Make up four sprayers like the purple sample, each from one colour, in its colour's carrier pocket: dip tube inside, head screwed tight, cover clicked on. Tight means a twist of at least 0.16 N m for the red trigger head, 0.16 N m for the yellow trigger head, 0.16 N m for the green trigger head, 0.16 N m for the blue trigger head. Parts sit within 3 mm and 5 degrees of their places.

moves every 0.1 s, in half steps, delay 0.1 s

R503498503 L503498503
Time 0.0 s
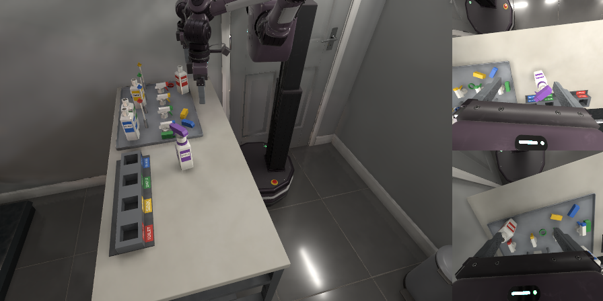C544 R455630558500600500505500400110e493532622 L479619452500600500505500400110e554533462

L510512513501500498500
L518536530502500495500
L529560548506500492500
L540578563507500490500
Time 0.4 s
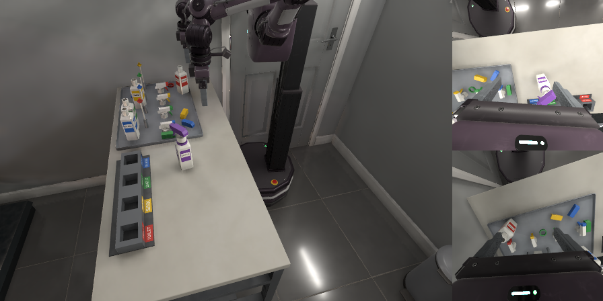C544 R455630558500600500505500400110e493531622 L482625456503600502505501400110e554534460

R502500501 L547586571507500490500
L549586572509500489500e483534473
L554586570509498489500
L560588568507498488500
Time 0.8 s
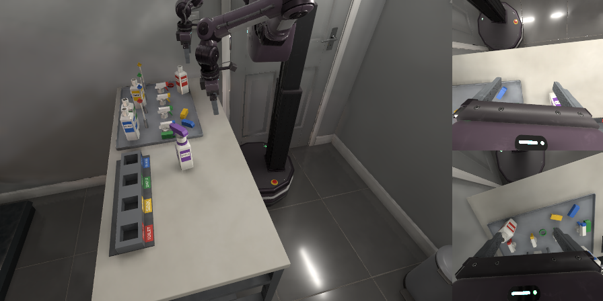C544 R455630558500600500505500400110e493532621 L492644471512599508505507400110e552542454

L564588563507498488500
L565586555508496486500
L569586546508496486500e471550476
L580586537506496487500
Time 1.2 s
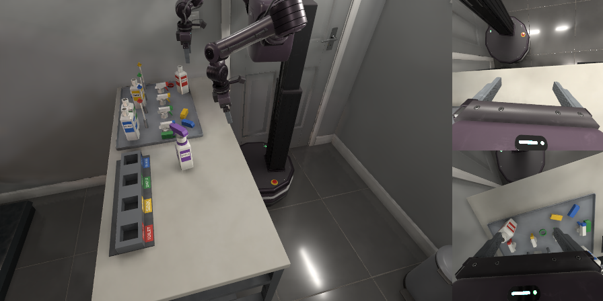C544 R455630558500600500505500400110e493532621 L506664484522597514509512401110e547553448

L586584533504494486500
L587580532503494488500
L584580528501496494500
L581582525496500500500
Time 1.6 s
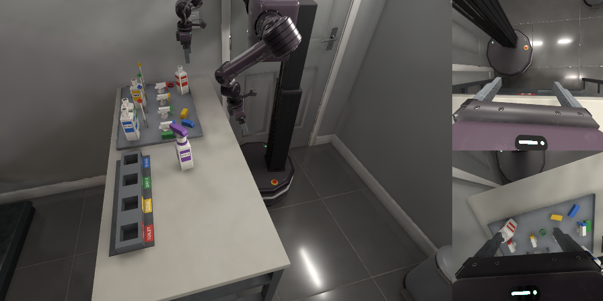C544 R455630558500600500505500400110e493532621 L525684491531594518514514402110e543565443

L574586522496500505500
L567594521498500505500
L563600517499500506500
L558602512502500505500
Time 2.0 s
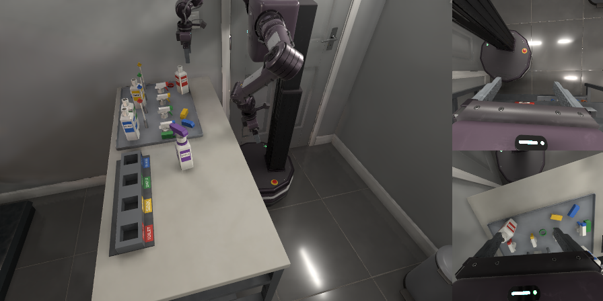C544 R455630558500600500505500400110e493532621 L541705495528595516514513402110e547583440

L552604510499500506500
L550610511499500508500
L551610509499500508500
L552606510499502508500
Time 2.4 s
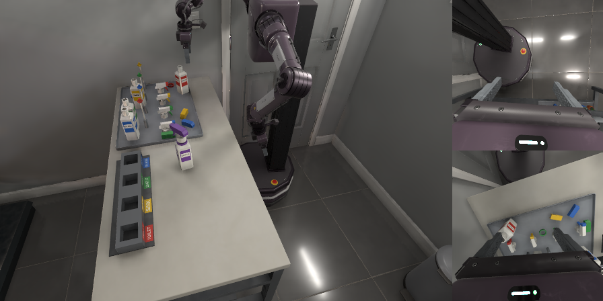C544 R455630558500600500505500400110e493532621 L552729497524596516513514402110e559602443

L552604512498502510500
L550604511496502509500
L548606510495502511500
L548608510493502510500
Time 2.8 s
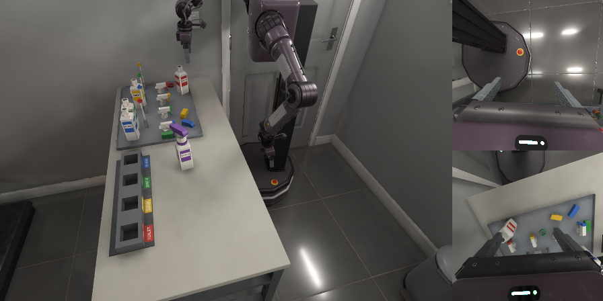C544 R455630558500600500505500400110e493532621 L564754499518597515511513401110e571619451

L548610510493502512500
L546608509492502514500
L544602509491502511500
L542594508489504510500
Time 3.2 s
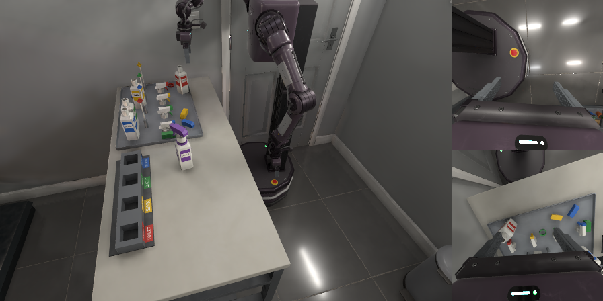C544 R455630558500600500505500400110e492532621 L574779501509599509508509401110e578636467

L534578506489504510500
L529558504490502509500
L523540503493502506500
L515524505495502502500
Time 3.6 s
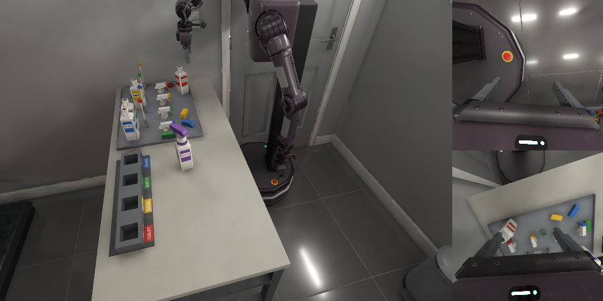C544 R455630558500600500505500400110e492532621 L581795502502600503505503400110e577650487

L508512501
L504502500497500501500
hold
hold
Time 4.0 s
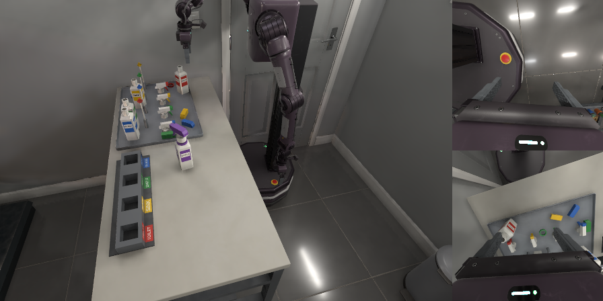C544 R455630558500600500505500400110e492532621 L583797503501600500505500400110e576653494

L502500501
B500503499
B500510498
B499519496
B499528494
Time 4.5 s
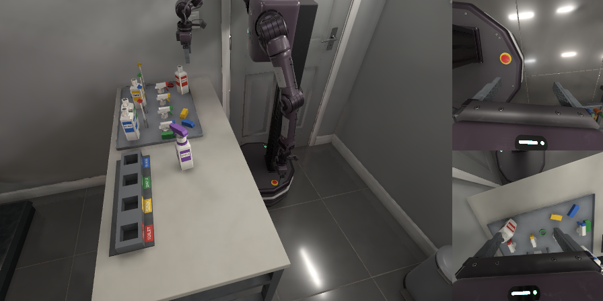C544 R455630557500600500504500400110e493532619 L583797501501600500504500400110e575653492

B499537492
B499544490
B499549488
B499553488
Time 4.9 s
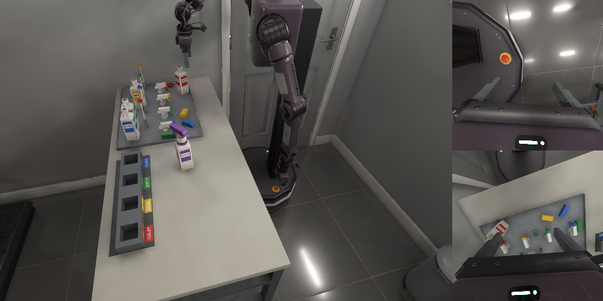C544 R456630542500600500501500400110e496532601 L582797482501600500501500400110e574653470

B499556488
B499557487
B499556487
B499554488
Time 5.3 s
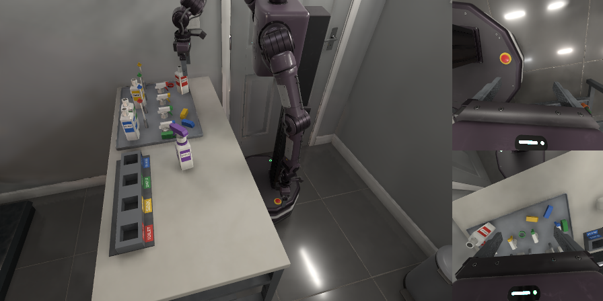C544 R456630523500600500498500400110e498532584 L580797460501600500498500400110e572653451

B499549489
B499544490
B499538491
B499530493
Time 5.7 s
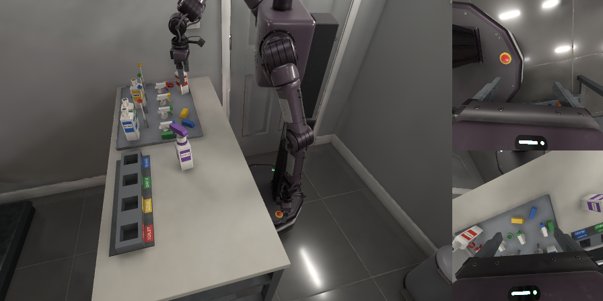C544 R456630503500600500494500400110e500532560 L577797434501600500494501400110e569653425

B499521495
B499512497
hold
hold
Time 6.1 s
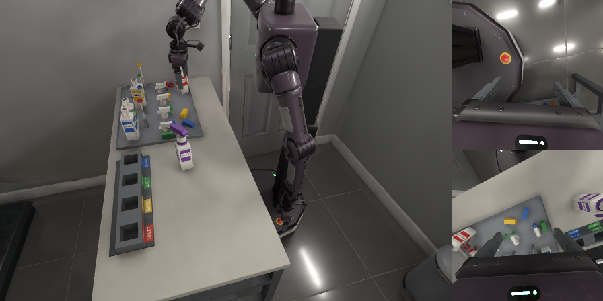C544 R456630496500600500493500400110e500532555 L576797426501600500493501400110e568653418

hold
hold
hold
hold
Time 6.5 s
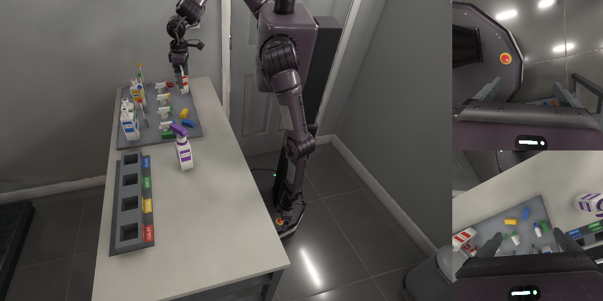C544 R456630497500600500493500400110e500532555 L576797427501600500493500400110e568653419

hold
hold
hold
E486500
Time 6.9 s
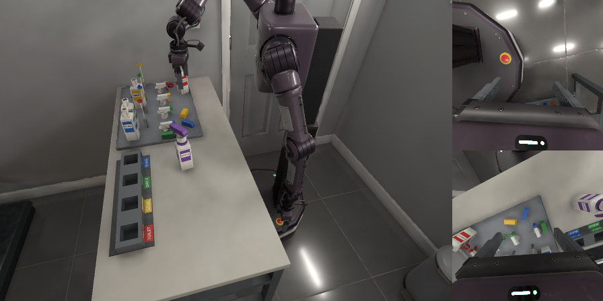C544 R456630496500600500493500400110e500532555 L576797426501600500493500400110e568653419

E459500
E425500
E396500
E379500
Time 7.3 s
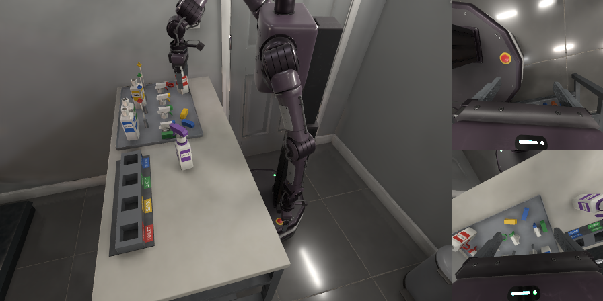C544 R456630496500600500493500400110e500532555 L576797426501600500493500400110e568653419

E379500
E395500
E427500
hold
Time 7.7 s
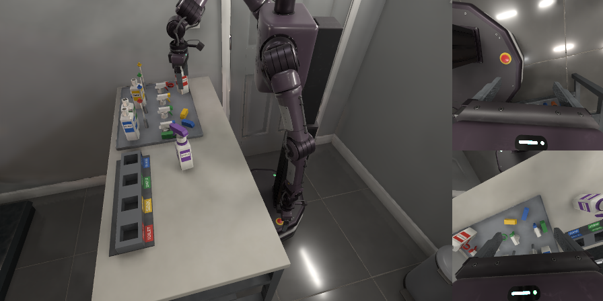C544 R456630497500600500493500400110e500532555 L576797427501600500493500400110e568653419

hold
hold
hold
hold
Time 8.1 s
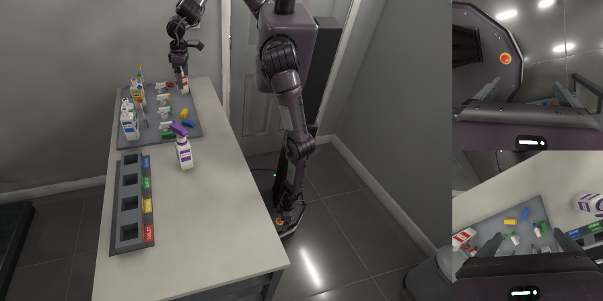C544 R456630497500600500493500400110e500532555 L576797427501600500493500400110e568653419

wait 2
R498502526500514500460
R493506554500530500460
R488510582500550500460
R483512598500566500500
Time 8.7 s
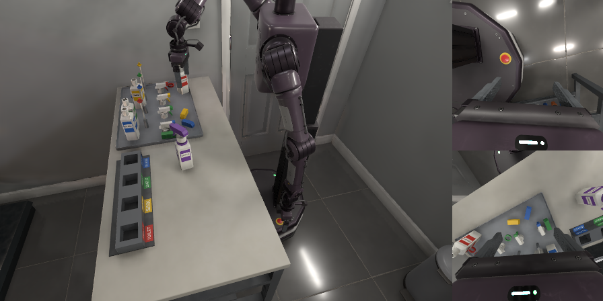C544 R454631504500600500477500403103e500533563 L576797426501600500493500400110e568653419

R486512595499576498460
R488510582497580499500
R490510569497580499500
R491508562496580497500
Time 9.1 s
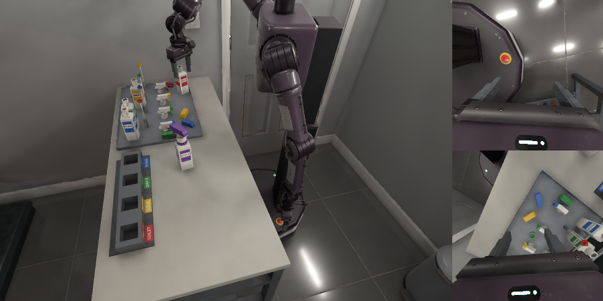C544 R451634524501600498426499433070e500537579 L576797427501600500493500400110e568653419

R491506558495582496500
R491506555494582497500
R491506550490580499500
R491506550488580500500
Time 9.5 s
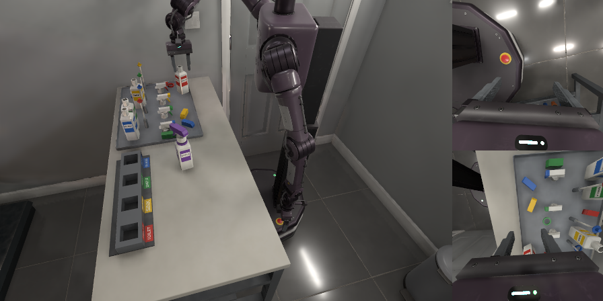C544 R449635536501600493401500489056e502544592 L576797427501600500493500400110e568653419

R489506550486580503500e528528562
R489506550485580506500
R487506551484580509500
R487506555483578511500
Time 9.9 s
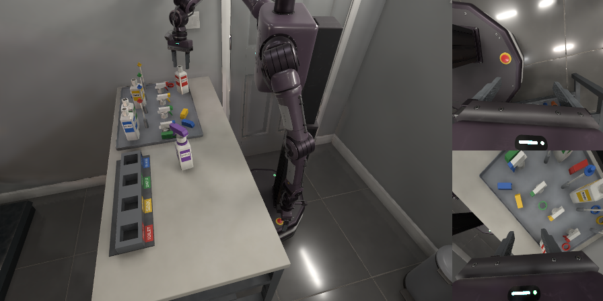C544 R446637546492599485410499543056e508549603 L576797427501600500493500400110e568653419

R483506560484578516500
R481506565484578520500
R479508573486576524500
R477510583489574526500
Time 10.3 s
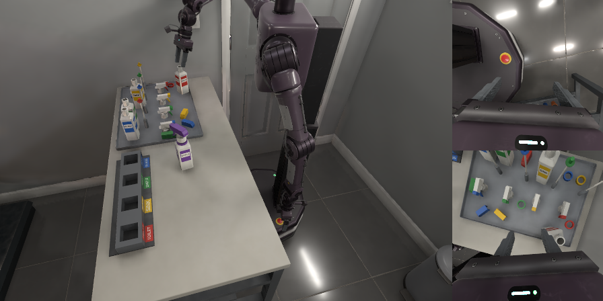C544 R442639560470594483451500587056e520559617 L576797427501600500493500400110e568653419

R479516587494564526500e548558537
R482524579497552524500e539558529
R489532554501536518500
R494530526501522511500
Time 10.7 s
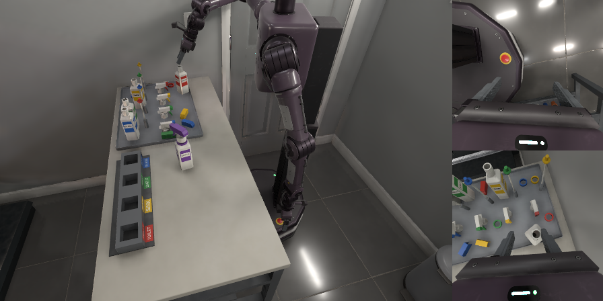C544 R438643579448585499498501600056e531571625 L576797427501600500493500400110e568653418

R499518507501510506500
hold
R504498498
hold
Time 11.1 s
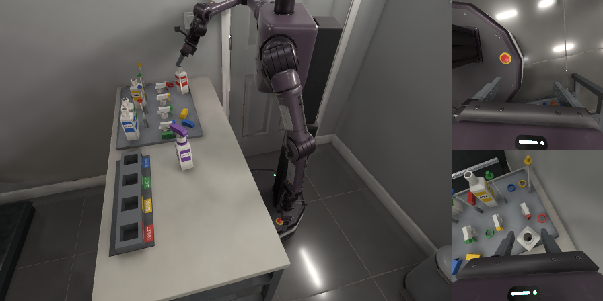C544 R437647582444582505509500600056e532574626 L576797427501600500493500400110e568653418

hold
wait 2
R503496496
hold
hold
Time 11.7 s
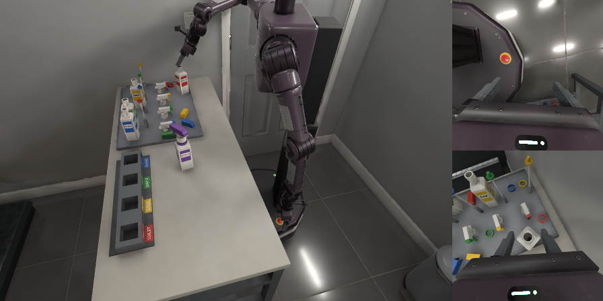C544 R437647582444582505508500600056e532574626 L576797427501600500493500400110e568653418

hold
R502516499
R502532499
R502536499
R501532497500500500460
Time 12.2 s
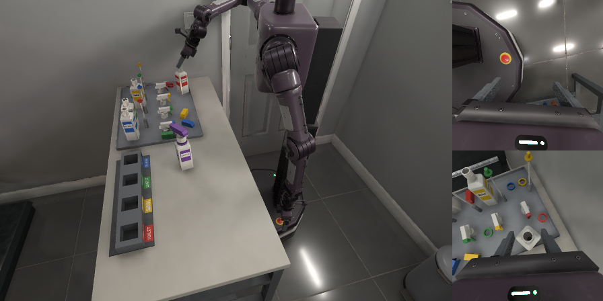C544 R437651582444583505508500600056e531575626 L576797427501600500493500400110e568653418

R502524499500500500460
R504514498500500500460
hold
hold
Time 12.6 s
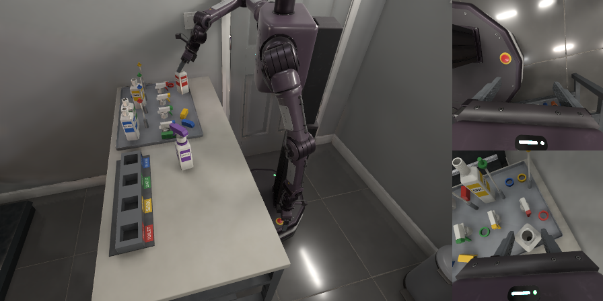C544 R437657582444583505508500600056e530576626 L576797427501600500493500400110e568653418

R502498499500500500460
R502498499500500500465
hold
hold
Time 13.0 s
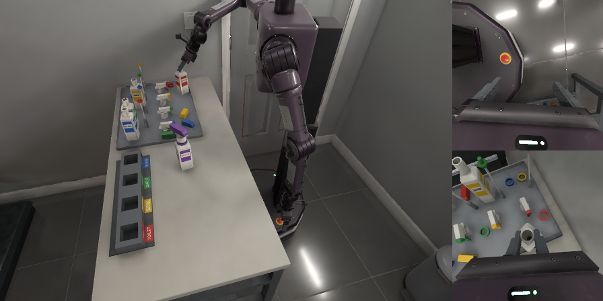C544 R437657582444583505508500600026e530576626 L576797427501600500493500400110e568653418

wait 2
R501474497
R499448489500496500500
R495426466500492500500
R490414444500490500500
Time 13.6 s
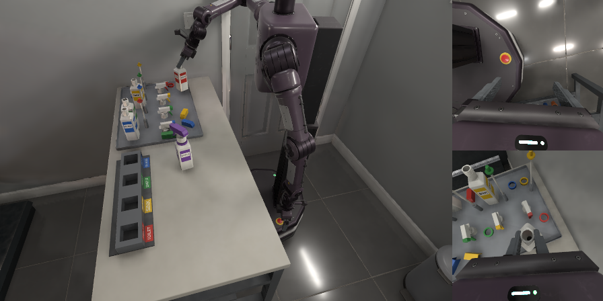C544 R436649580444583503506500600026e530575626 L576797427501600500493500400110e568653418

R483416423500488500500
R478422410502484499500
R476426403502480499500e444448456
R476428403500478500500e452448454
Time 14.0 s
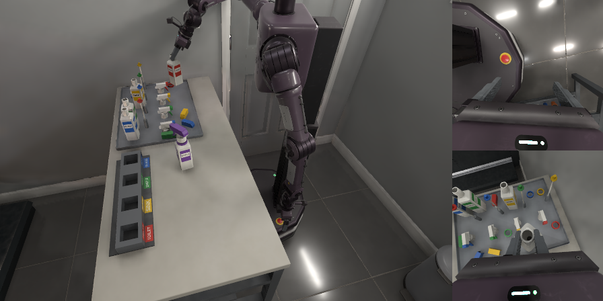C544 R432631563444583497495500600026e521566620 L576797427501600500493500400110e568653418

R479430404498476501500
R480430401498472501500
R478434398501470502500
R476442394501468502500
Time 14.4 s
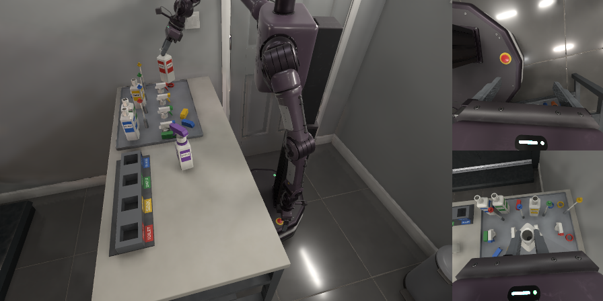C544 R425614538446583485473500596026e508554607 L576797427501600500493500400110e568653419

R476450390498468501500e461470437
R476458390498468501500e460472431
R475466388500470500500e458480425
R476476386500472500500e456488417
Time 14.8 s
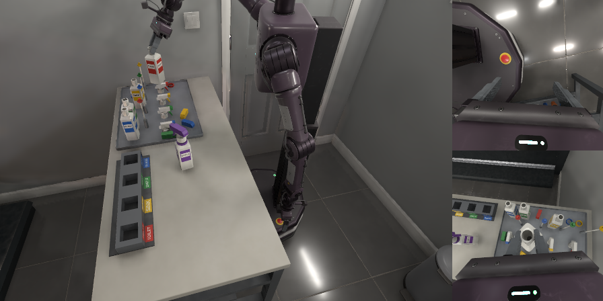C544 R419606517451583474453500588026e501549596 L576797427501600500493500400110e568653419

R475484384498476501500e459494413
R473490385499478503500e465496407
R474496386499482503500
R476500390498486501500
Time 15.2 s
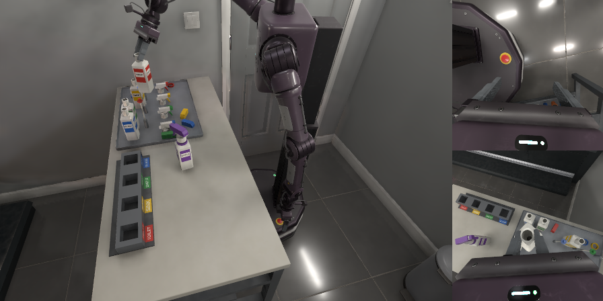C544 R413603491457583465437500578026e492547575 L576797427501600500493500400110e568653419

R477504401498488501500
R481512419499490503500
R488520449499494503500
R495522475500496500500
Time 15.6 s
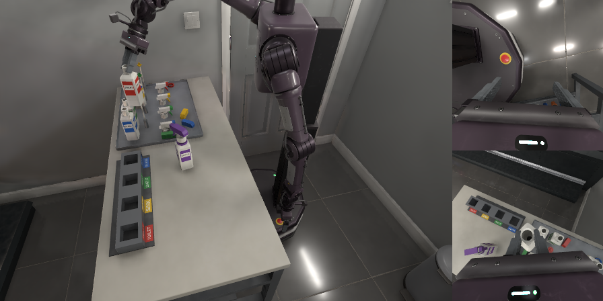C544 R407606468460583461430500572026e486551552 L576797426501600500493500400110e568653418

R499514494
R501502502
hold
hold
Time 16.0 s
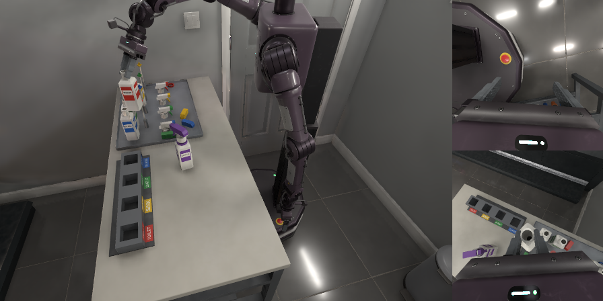C544 R406608467460583460430500571026e486552550 L576797427501600500493500400110e568653418

hold
R503498501
B500502501
B500508504
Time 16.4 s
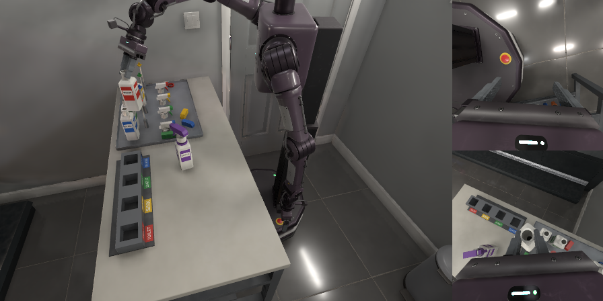C544 R406608467460583461430500571026e486552550 L576797426501600500493500400110e568653418

B501518509
B501527513
B501535517
B501542520
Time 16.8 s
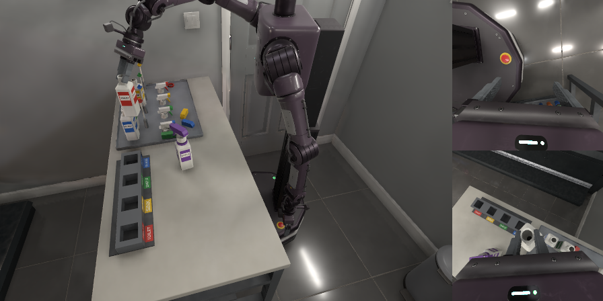C544 R407608454462583459427500569026e484552541 L577797418501600500496500400110e569653412

B501548523
B500552525
B500554527
B500556528
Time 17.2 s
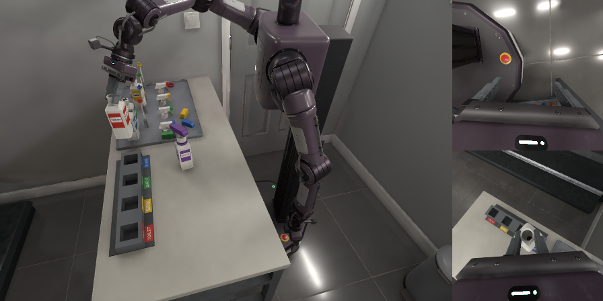C544 R409608415465583456422500562026e479552506 L582797394501600500504500400110e575653385

B501557528
B501555527
B501552525
B501547523
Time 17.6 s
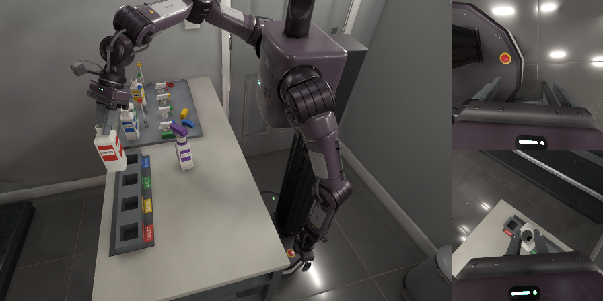C544 R415608376469583454417500555026e477552474 L589797371501600501513501401110e583653362

B501541520
B500534517
B500527513
B501518509
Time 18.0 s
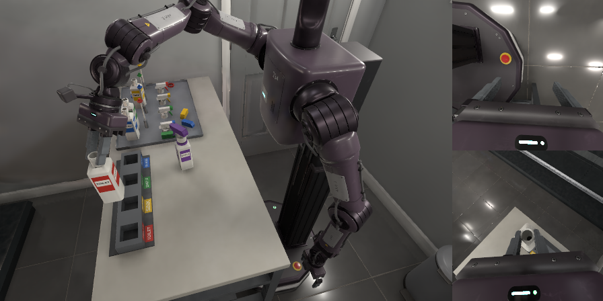C544 R420608355471583452414500551026e476552458 L595797358501600501518501402110e588653349

B501509505
hold
R500498508498500500500
hold
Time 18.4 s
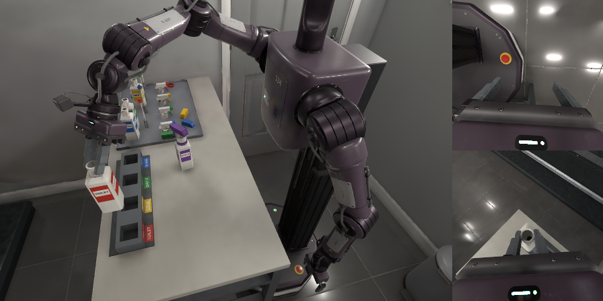C544 R421608350472583452414500550026e477552451 L596797355501600501519500402110e590653345

hold
hold
hold
hold
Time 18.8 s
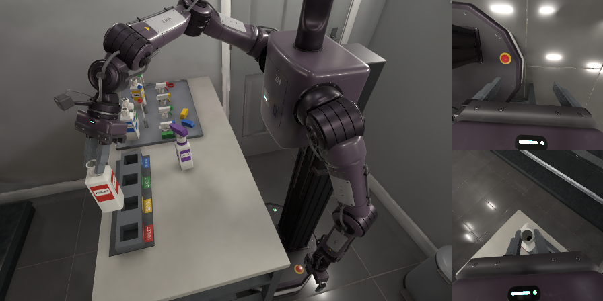C544 R422608349472583451413500550026e477552451 L596797355501600501519500402110e590653345

hold
hold
R503502503
R502524501
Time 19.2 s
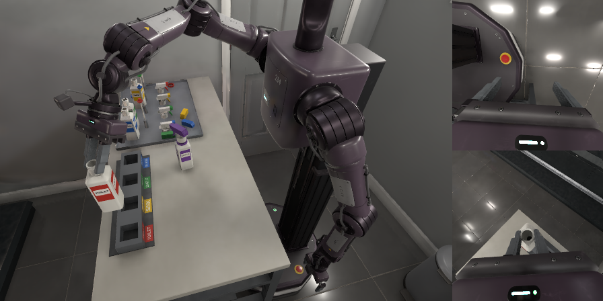C544 R421608350472583451413500550026e477552451 L596797355501600501519500402110e590653345

R500554502
R501586504
R501606504
R501606504
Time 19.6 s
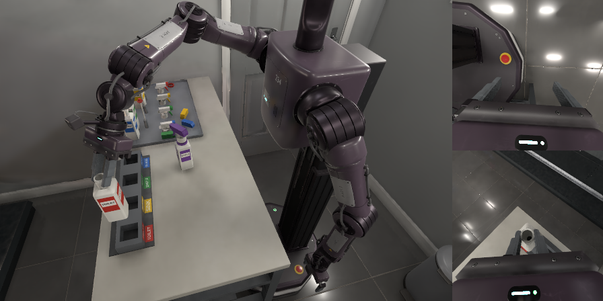C544 R421623350472583451413500550026e474557452 L596797355501600501519500402110e590653345

R501592504
R503570503
R504546501
R503522503
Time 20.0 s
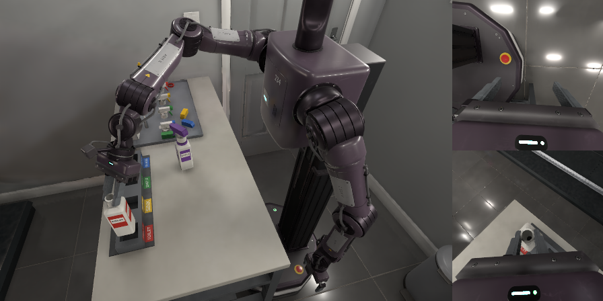C544 R421642350472583451413500550026e470568452 L596797355501600501519500402110e590653345

hold
hold
hold
R502498501
hold
